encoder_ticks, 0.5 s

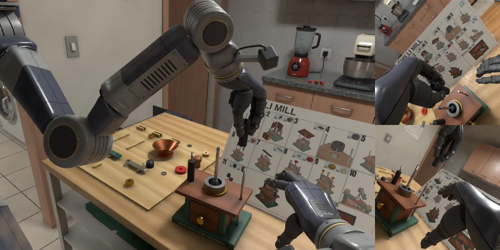R joints 37 51 -50 46 115 -81 -85, 581 -141 1034, 5 66 -75, 26 72 64, 96, tips 15 -12 123, 21 106 124, 4 106 125, -13 107 122, -28 104 102. L joints -51 61 26 75 -52 -98 29, 564 -21 1158, 0 0 -100, -93 -36 0, 9, tips 15 -33 125, 24 -56 125, 6 -58 125, -10 -43 56, -22 -42 51. Torso joints 702. Base. Camera 269 -473 1392, 31 86 -40, 94 -33 3
2466,2628,1476,2575,3355,1132,1082,96,15,-12,123,21,106,124,4,106,125,-13,107,122,-28,104,102,1472,2743,2347,2904,1453,933,2377,9,15,-33,125,24,-56,125,6,-58,125,-10,-43,56,-22,-42,51,702,0,0,2048

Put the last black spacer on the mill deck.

2467,2628,1476,2575,3355,1131,1082,96,15,-12,123,21,106,124,4,106,125,-13,107,122,-28,104,102,1471,2694,2356,2873,1486,999,2418,0,16,-42,122,23,-52,123,6,-51,122,-11,-42,57,-21,-42,51,702,0,0,2048
